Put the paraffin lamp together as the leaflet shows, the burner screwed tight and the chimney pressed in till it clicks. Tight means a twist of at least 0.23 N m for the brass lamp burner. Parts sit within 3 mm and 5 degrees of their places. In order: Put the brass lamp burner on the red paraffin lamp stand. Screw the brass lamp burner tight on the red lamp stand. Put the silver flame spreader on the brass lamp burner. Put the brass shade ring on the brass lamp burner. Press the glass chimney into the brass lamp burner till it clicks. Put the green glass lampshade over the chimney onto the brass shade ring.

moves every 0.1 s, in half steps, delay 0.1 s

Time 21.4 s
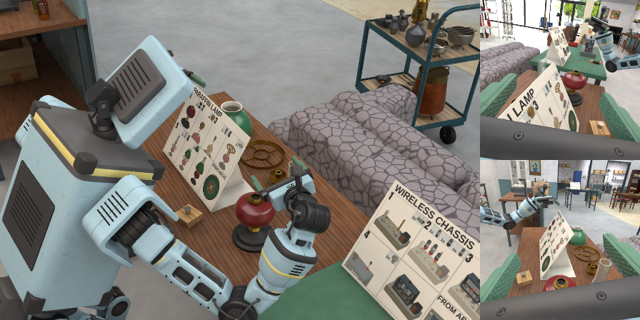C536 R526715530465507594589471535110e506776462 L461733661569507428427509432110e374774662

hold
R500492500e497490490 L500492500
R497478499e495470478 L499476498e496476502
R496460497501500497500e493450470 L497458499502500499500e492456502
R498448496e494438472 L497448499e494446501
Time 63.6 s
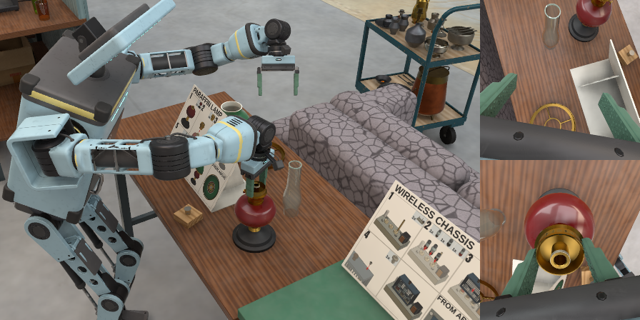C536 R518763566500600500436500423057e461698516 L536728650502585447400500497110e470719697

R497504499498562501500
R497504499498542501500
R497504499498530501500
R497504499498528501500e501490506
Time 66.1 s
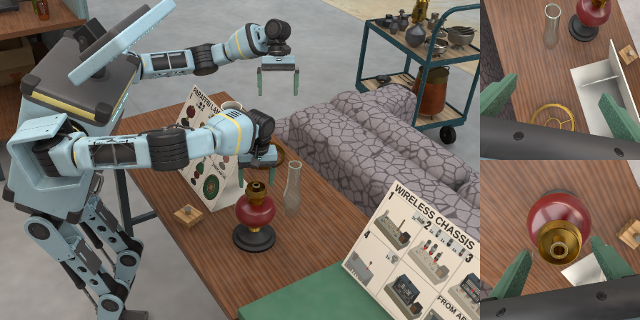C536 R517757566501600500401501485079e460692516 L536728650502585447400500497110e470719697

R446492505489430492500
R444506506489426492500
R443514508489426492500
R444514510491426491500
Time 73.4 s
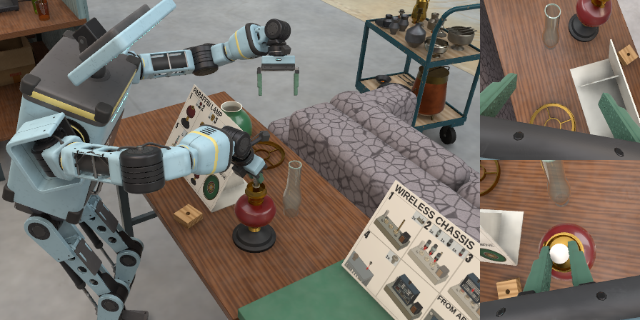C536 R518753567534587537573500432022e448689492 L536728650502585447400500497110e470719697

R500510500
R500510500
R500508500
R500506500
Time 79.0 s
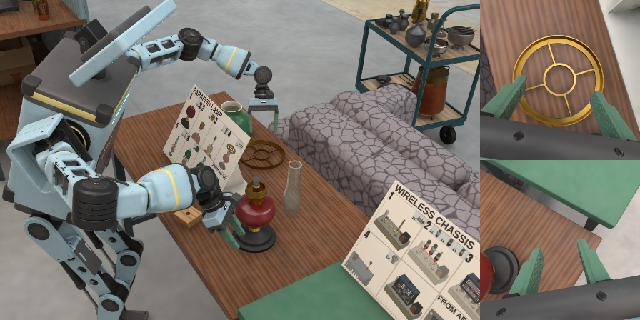C536 R504765509550585482467500406045e425695468 L527793687502587450400500496086e454715721

R482526433500542500500 L501534497
R488518452500530500500 L500510500500500500500
R494508476
R499502494498504501500 L500500500
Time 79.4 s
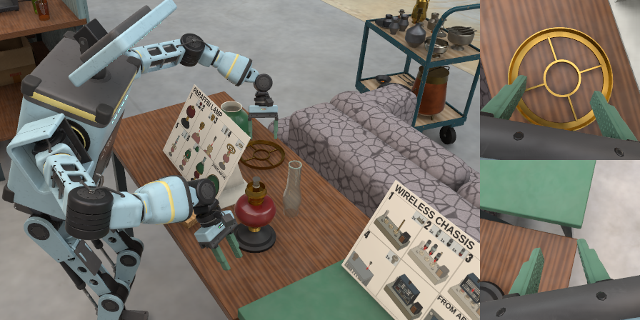C536 R501769496543585470443500418045e422699465 L527799687502587450400501497086e455719719

hold
hold
L497520490
R500500500 L494540481e508514486
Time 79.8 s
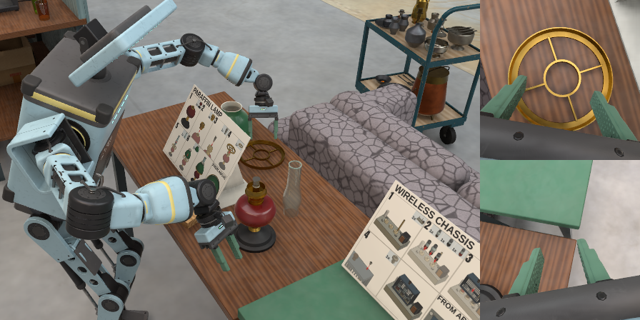C536 R501770495542585468441499419045e422699465 L527799687502587450400501497086e455719719

L493552474
L496550472500500500500
R498504501500500500500 L496546477
L502528483
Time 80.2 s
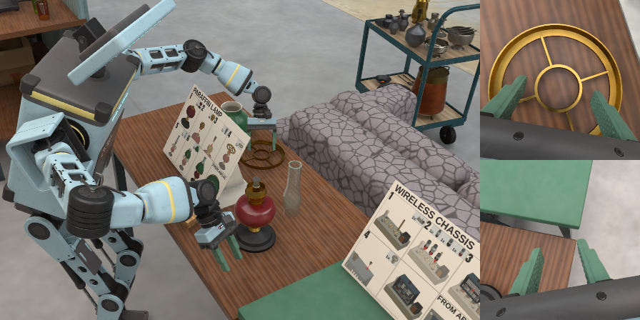C536 R501770495542585468441499419045e422698465 L525810681501587450400500497086e457724715

L500516491
hold
hold
L500500500500500500468
hold
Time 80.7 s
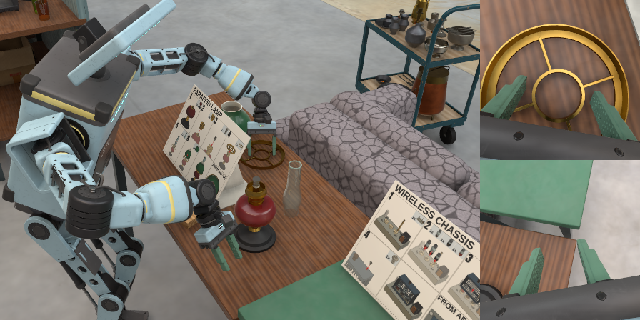C536 R501770495543585468441499419045e422698465 L525813680502587450400500497086e458726714

hold
hold
hold
hold
L500476500
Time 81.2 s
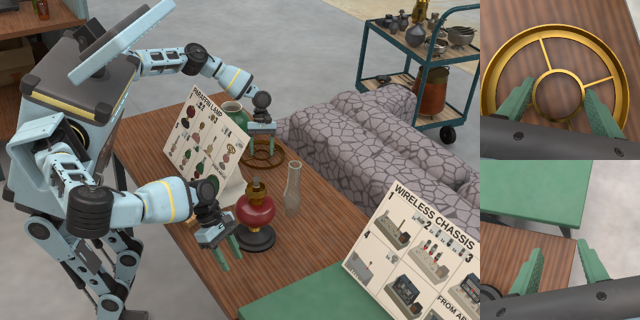C536 R501770495543585468441499419045e422698465 L526813679502587450400500497067e458726714

L501450497
L508428482
L513418466e505450502
L519414451500498500500e512448493
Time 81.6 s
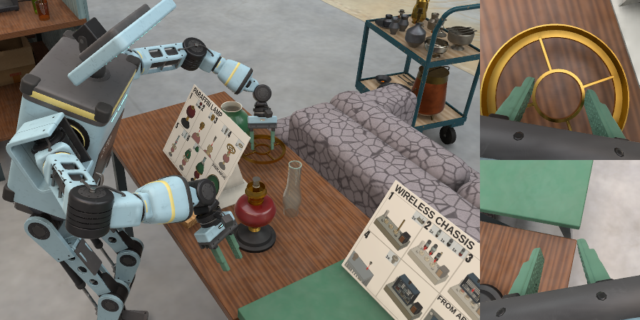C536 R501770495543585468441499419045e422698465 L526804678502587450400500497066e457721716

L523416442e515456485
L523420437e518462479
L526420436498498501500e521462472
L525422436e521462468
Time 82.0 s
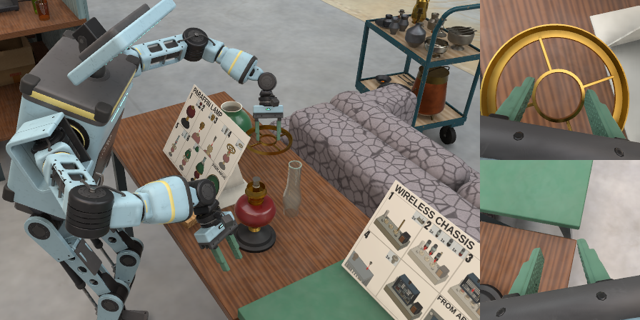C536 R501770495543585468441499419045e422698465 L531785666503587450400500496066e460711713

L526420436
L525418434
L524424435500498500500
L523424433
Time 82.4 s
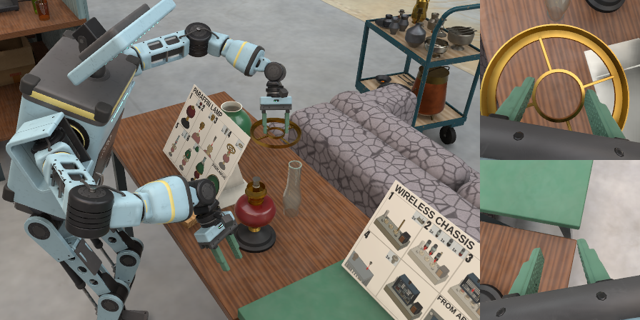C536 R501770495543585468441499419045e422698465 L536770653502587450400500495066e465703705

L521424429500498500500
L518428424500498500500e517460443
L513432420499498498500
L507436417
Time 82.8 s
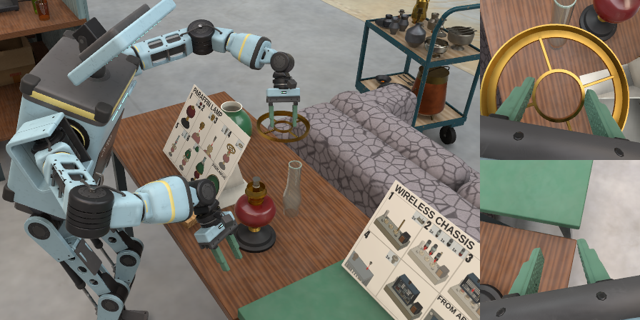C536 R501770495543585468441499419045e422698465 L541751636503587450400500493066e469695694

L501442415500498500500
L494452410
L487462405500498500500e504476445
L476474402499498498500e503474451
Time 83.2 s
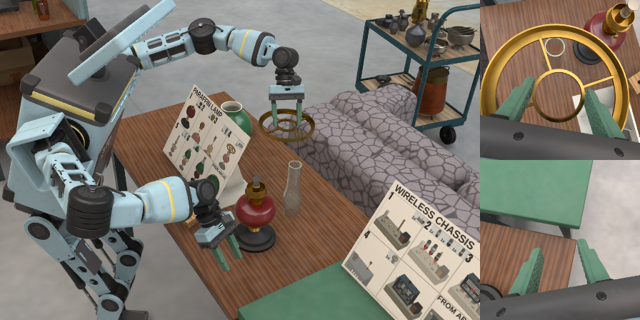C536 R501770495543585468441499419045e422698465 L542738617504587450400500492066e472689681

L467488402499498498500e500480459
R500500500 L460500406498498501500e500484462
L453512409498498501500e501484461
L451514410
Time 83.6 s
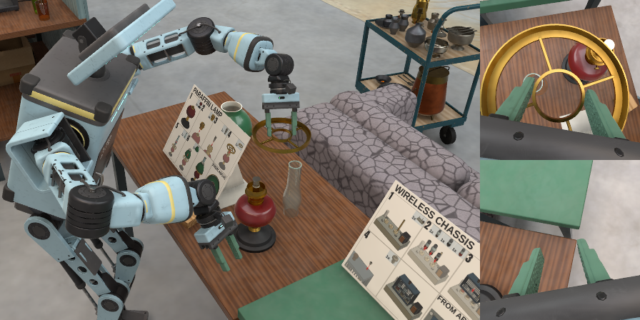C536 R501770495543585468441499419045e422698465 L535736595505587450400500490066e472685671

L449518411500498500500
L450526413
L451530415
L461548432e499506457
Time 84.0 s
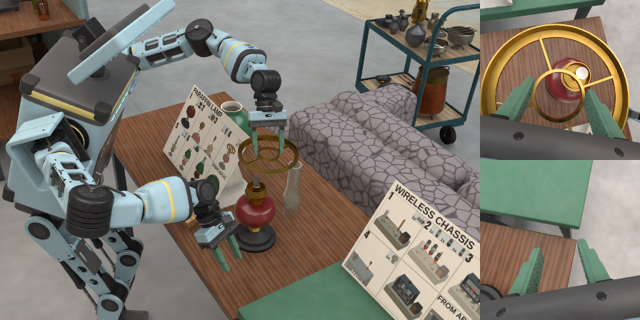C536 R501770495543585468441499419045e422698465 L524740575505587450401500489066e472683662

L471564452500498500500
L487564475
L496552493
L501532502
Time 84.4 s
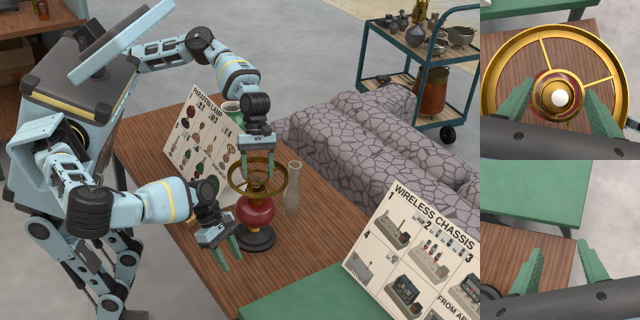C536 R501770495543585468441500419045e422698465 L518752564506587451401500488066e473686654

hold
hold
hold
L498500501
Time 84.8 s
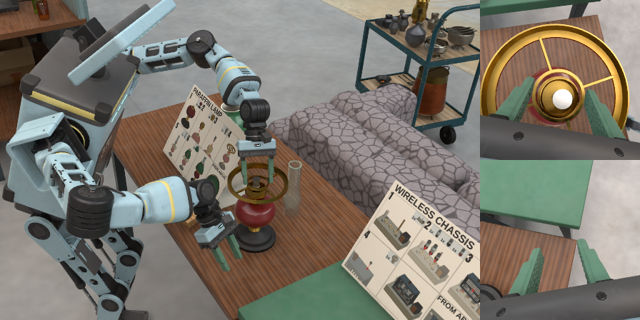C536 R501770495543585468441499419045e422698465 L518756564506587451401500488066e474688653

L496504502
L496508502
L496510502
L496510505
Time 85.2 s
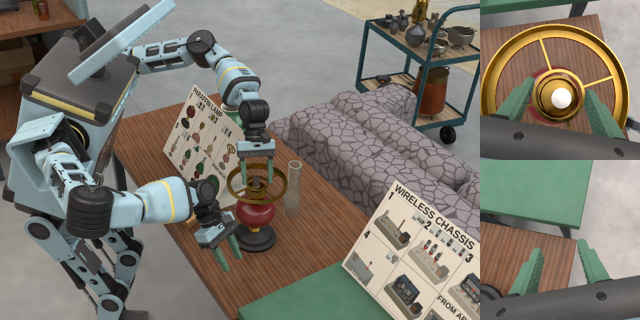C536 R501770495543585468441499419045e422698465 L517757564506587451401500488066e474688654

L496508505
L498508501
L500510500
L500512500
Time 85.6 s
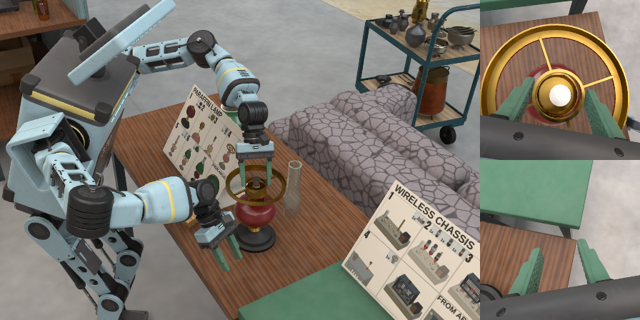C536 R501770495543585468441499419045e422698465 L517759565506587451401500488066e474689655

L500512500
L500512500
L500510500
L500510500
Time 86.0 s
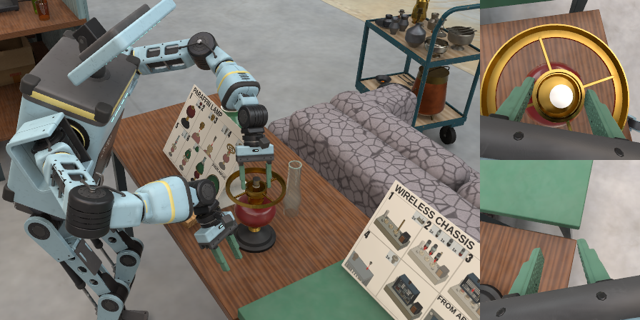C536 R501770495543585468441499419045e422698465 L517762565506587451401500488066e474691654

L500510500
L500508500499500498500
L500506500
L501504502
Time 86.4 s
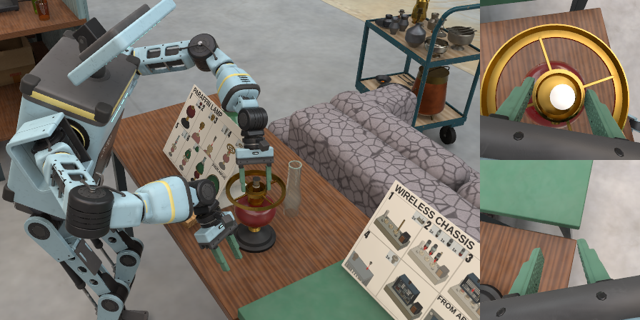C536 R501770495543585468441499419045e422698465 L517764565506587450401500488066e475692654

L501508502
L501510502
L500500500500500500500
hold
hold
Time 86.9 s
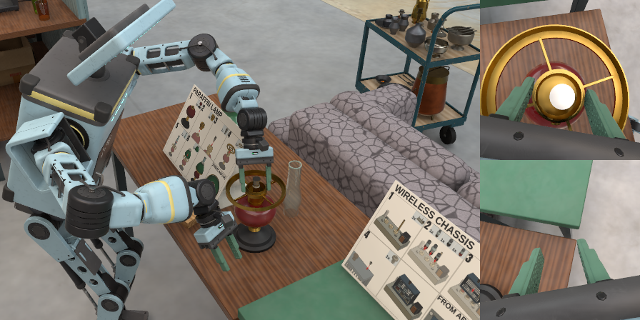C536 R501770495543585468441499419045e422698465 L517764565507586450401501488066e475692655

hold
hold
hold
R509482516500492500524 L501500502501500502519
R516464534500484500500
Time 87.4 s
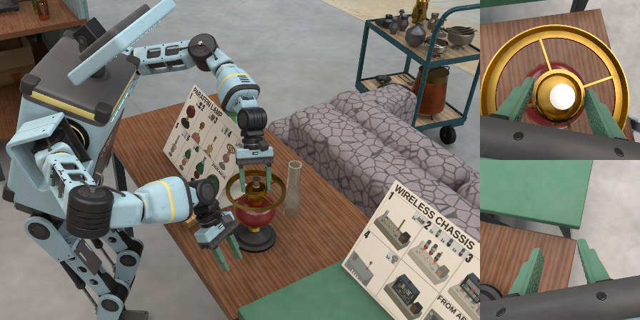C536 R501770495543585468441499419045e422698465 L517764565507586450401501488066e475692655

R527448554500476500500
R535438568500470500500 L499498503
R538436577500466500500e531466528 L498480513
R539440584500466500500e534464534 L498460526499500498500
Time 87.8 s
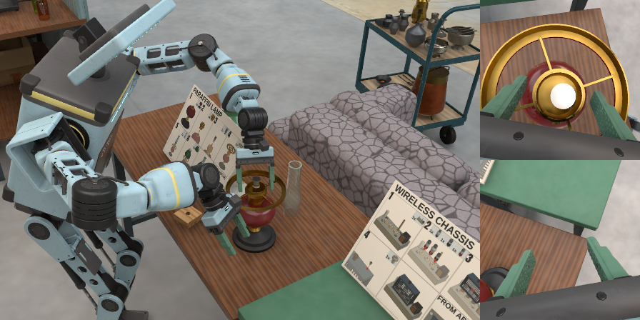C536 R506759506548585476456499410069e426694469 L517764565506586450401500488085e475692655

R542446589502464499500 L503444548491498496500
R544456592503462501500 L511442569482494496500
R545464596501462502500 L516446584475492496500
R545468599500464500500e547482552 L521450589469492494500
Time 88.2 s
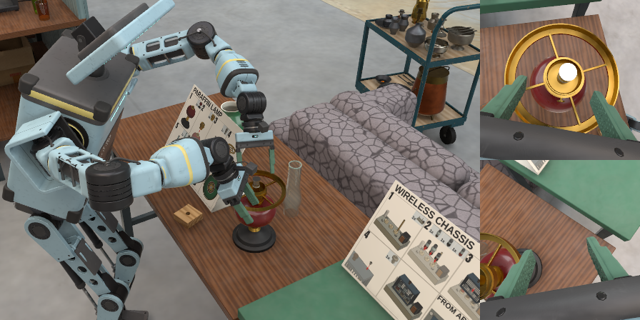C536 R515747525552585491483500401069e434688477 L517753575509583445401501485085e473686668

R545478599500464500500e549486556 L522454591467492493500
R546486600502464499500e548496558 L523456592466490491500
R546498600502464499500e550506562 L522458595466490491500
R546502600502466499500 L522456595467492493500e457552601
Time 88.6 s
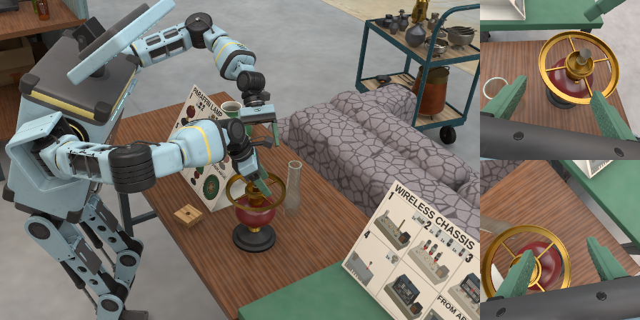C536 R525742548552585505511500401069e445685489 L522743595519566427403503478085e467690696

R544508601502466499500 L519460597469492494500
R546512600502466499500 L515460599471492493500
R545524599500468500500 L507474601477494495500
R544522597500470500500 L503474601479494495500
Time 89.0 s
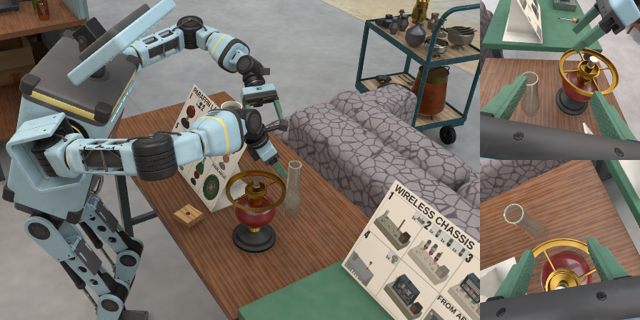C536 R536743570549585519537500407069e455689505 L526733617527546415404502471085e456702717

R543530591502470499500 L495478603486496499500
R541542583501472497500 L488486604491498500500
R533548560499482498500 L480492602
R522550536500492500500 L470500600503502501500
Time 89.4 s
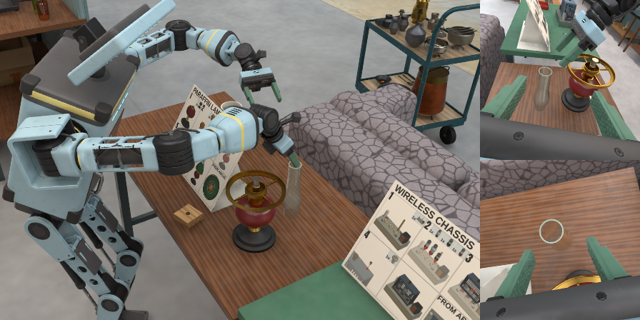C536 R545750591543585530557500418069e463700524 L525729640531535412406501467085e443710730

R510530515502496499500 L463508600509504504500
L458512598513504507500
R501500497 L458516598515502506500
L459518600516500505500
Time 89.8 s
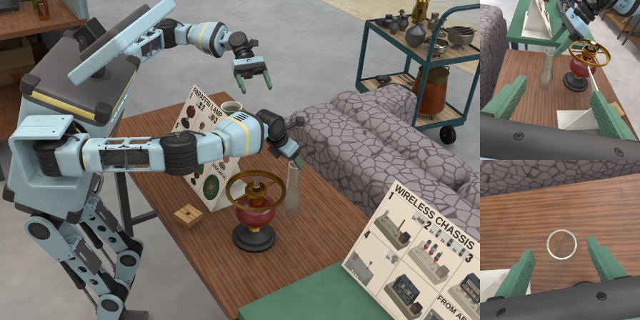C536 R548757596542585532561500420069e464705531 L518729660529539413405500469085e430711738

L462520601515500508500
L463518600515498508500
L463518600515496506500
L464520602515494506500
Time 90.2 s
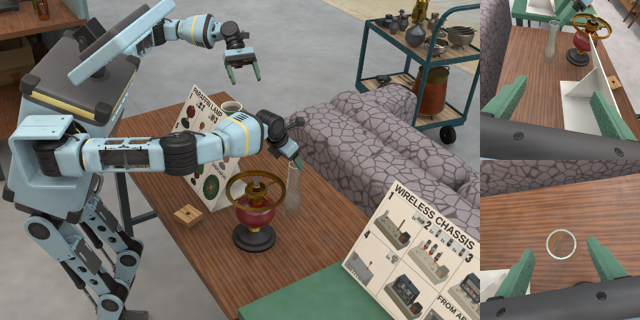C536 R548757595542585532560500420069e464705531 L508733685527551418405500468085e417711742

L464520602513492507500
L464520602513492507500
L464520602512492505500
L466520601514492504500
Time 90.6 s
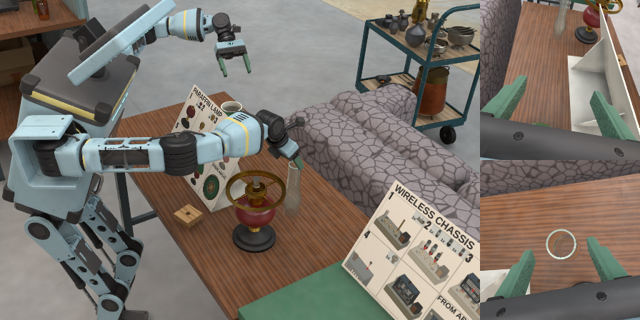C536 R548757595542585532560500420069e464705531 L500738707529560425407499463085e407711745

L469520597514492504500
L471518589512492505500
L476514572509492504500e490504503
L482510551506494503500e492506502
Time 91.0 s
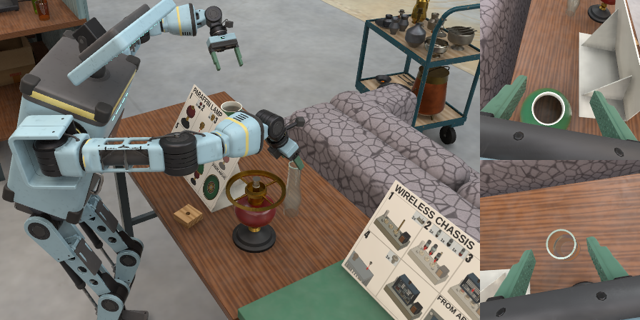C536 R548757595542585532560500420069e464705531 L493741726532566432409500458085e401711746

L491506525504498503500e496502502
L499500507e500498500
Le501500502
hold
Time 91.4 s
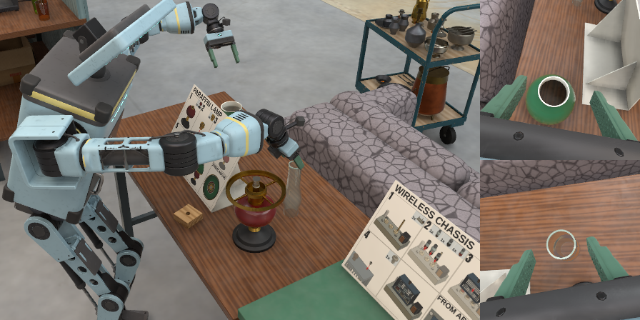C536 R548756595542585532560500420069e464705530 L490743736532570436411500455085e400711746

hold
R506522506
R512546509
R517560511
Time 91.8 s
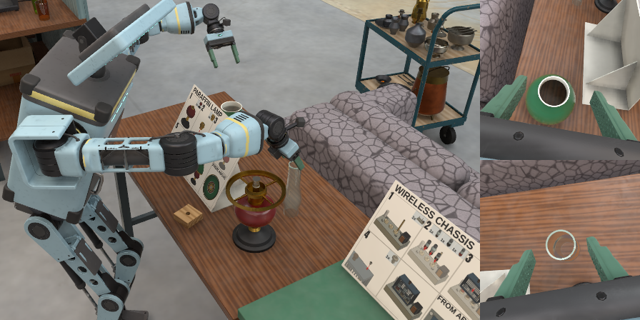C536 R549759596542585532560500420069e464706532 L490743736532570436411500455085e400711746

R516556509
R512548509
R508534507499500498500
R504518503
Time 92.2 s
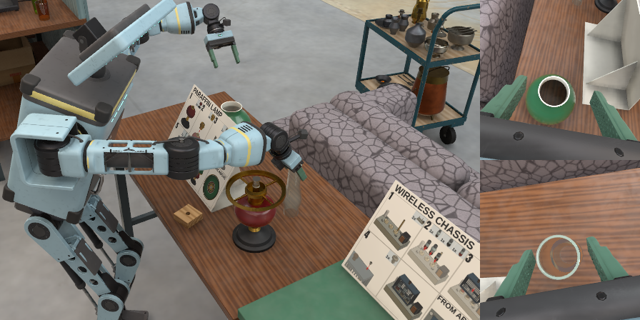C536 R552771598542585532560500420069e465715539 L490743736532570436411500455085e400711746

hold
hold
hold
R500500500500500500460
hold
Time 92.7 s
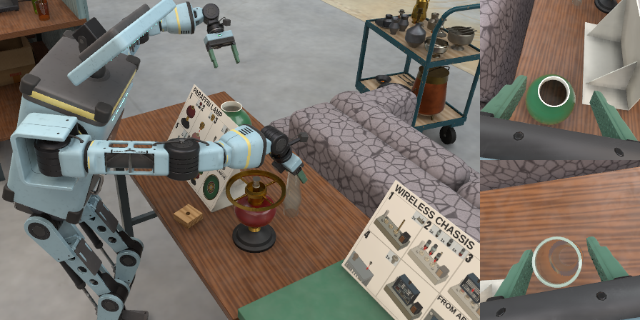C536 R552773598542585532560500420069e465716540 L490743736532570436411500455085e400711746

hold
hold
hold
hold
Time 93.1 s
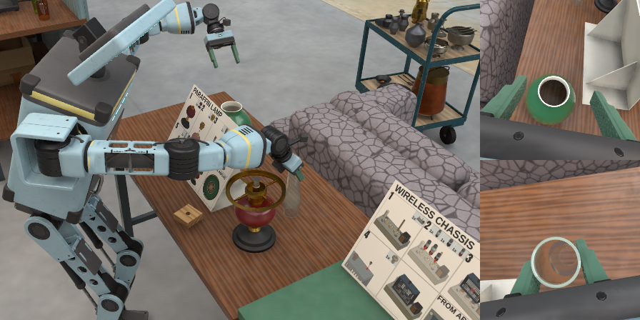C536 R552773598542585532560500420043e465716540 L490743736532570436411500455085e400711746

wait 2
R500478500
R500452500500502500500
R498426496
R494412494500502500500
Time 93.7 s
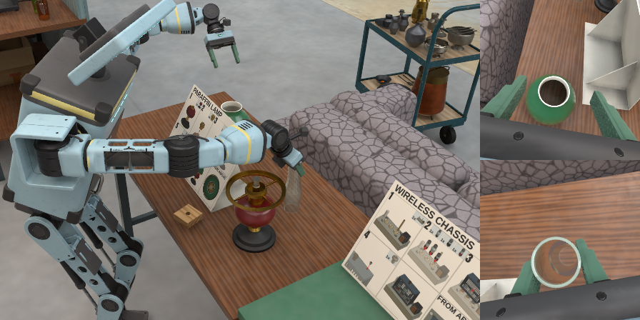C536 R552766598543585531560499420043e465713539 L490743736532570436411500455085e400711746

R493402492500504500500
R491400491500506500500
R490400490
R490398490500504500500
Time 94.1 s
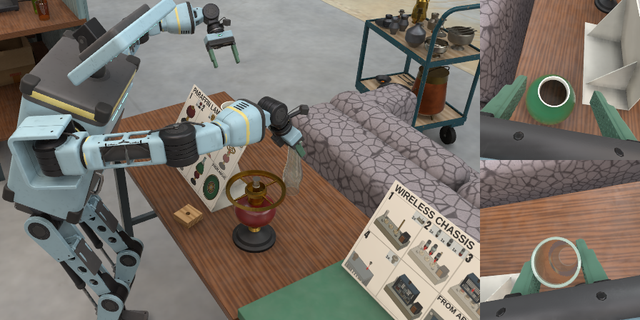C536 R550745597544585530557499418043e464702535 L490743736532570436411500455085e400711746

R489400488500506500500
R488400486500506500500
R483402482500506500500
R476404477498506501500e482444487
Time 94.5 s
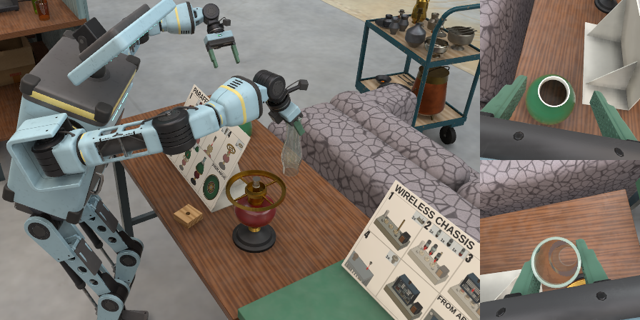C536 R548722594545585528554499416043e462690533 L490743736532570436411500455085e400711746

R464414467500506500500e476442465 Le501500502
R453428455500506500500
R441456441501506502500
R431480433501506502500
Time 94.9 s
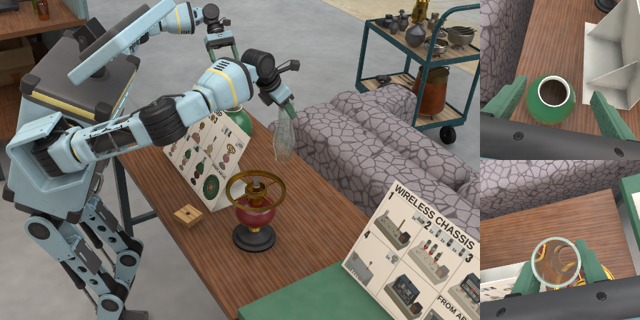C536 R538705585547585526550499413042e457678525 L490743736532570436411500455085e400711746

R427496428500506500500
R429506432498504501500
R445534450499504503500
R468562470
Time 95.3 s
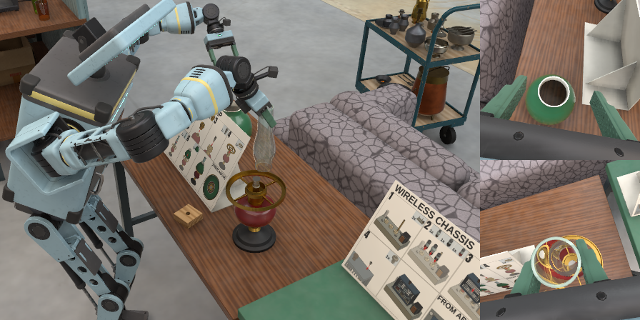C536 R525704572548585524546499411043e448674503 L490743736532570436411500455085e400711746

R486568487
R496556497
R498532501e499506494
hold
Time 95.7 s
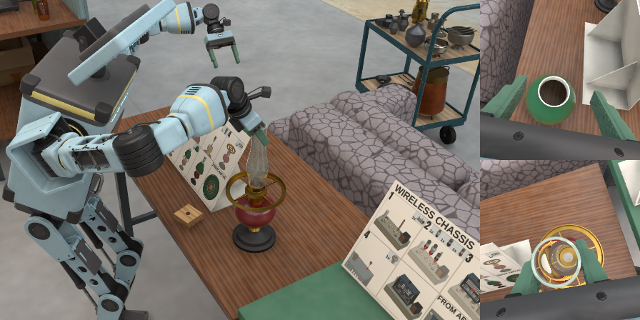C536 R520718568547585524545500411043e446679496 L491743736532570436411500455085e400711746

hold
hold
hold
R499502498
R498504496
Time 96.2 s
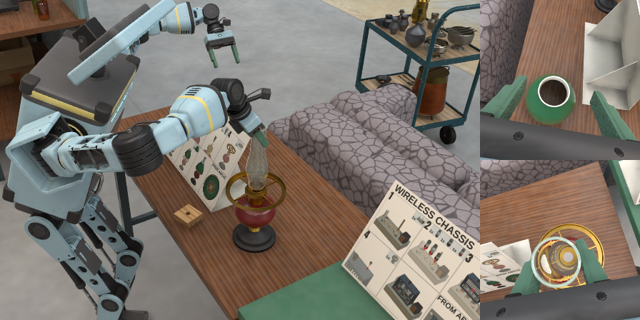C536 R520718568547585524545500411042e446678496 L490743736532570436411500455085e400711746

R498508496
R499510498
R500512500
R500512500
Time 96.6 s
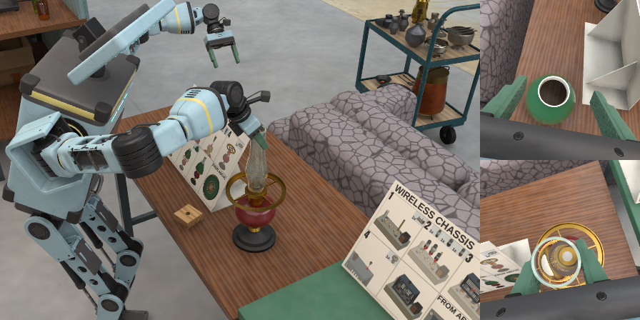C536 R520720567547585524545500411042e446679495 L490743736532570436411500455085e400711746

R498512501
R500510500
R500510500
R500510500
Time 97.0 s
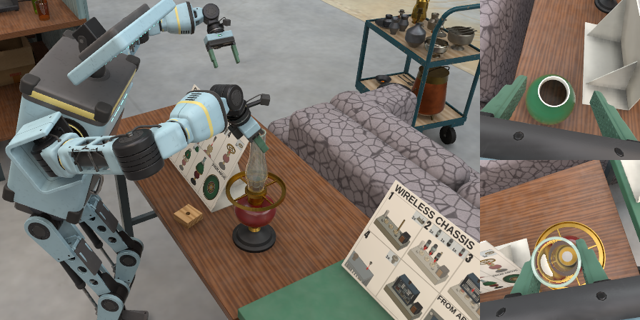C536 R520723567547585524545500411042e446680494 L490743736532570436411500455085e400711746

R500508500
R500506500
R500506500
R500508500
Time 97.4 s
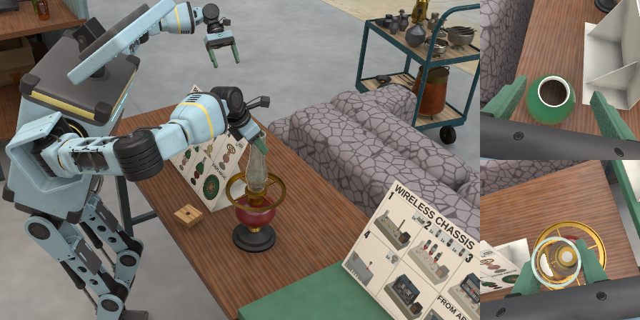C536 R520724567547585524545500411042e446681494 L490743736532570436411500455085e400711746

R500508500
R500512500
R500514500
R500516500500500500500
hold
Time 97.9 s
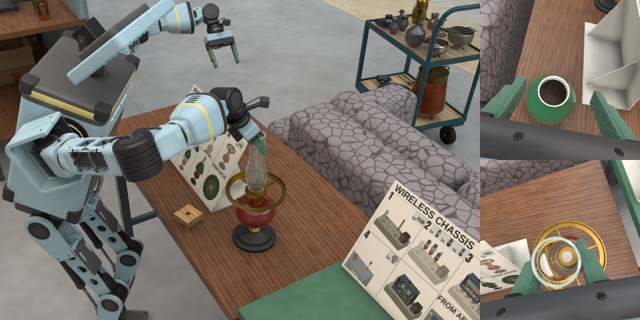C536 R520724567548584524545500411042e446681494 L490743736532570436411500455085e400711746

R500500500
hold
hold
hold
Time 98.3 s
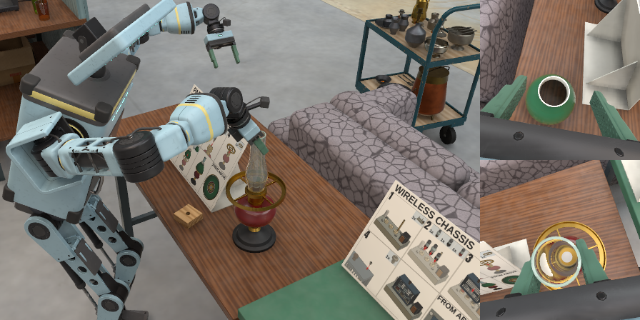C536 R520724567548585524545500411042e446681494 L491743736532570436411500455085e400711746

hold
hold
hold
R500498500
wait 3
R500498500500500500527 L503510501497490499524
L506526503495480496500
R498500501 L506552503495478496500
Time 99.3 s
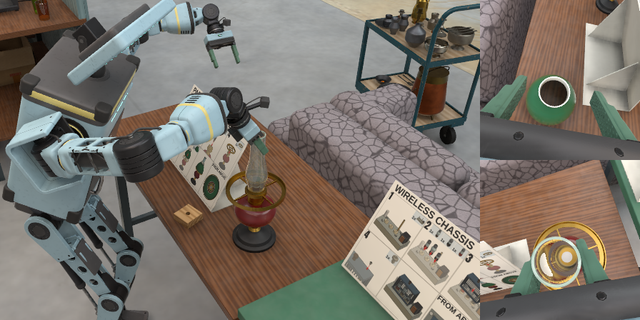C536 R520724567548584524545500411049e446681494 L491744736534569436412500452088e399711746

R497498499 L505576502495480496500
R488480495 L500592500497496499500
R474464487500502500500 L493596499503512501500
R452470467500510500500 L492584498505520502500
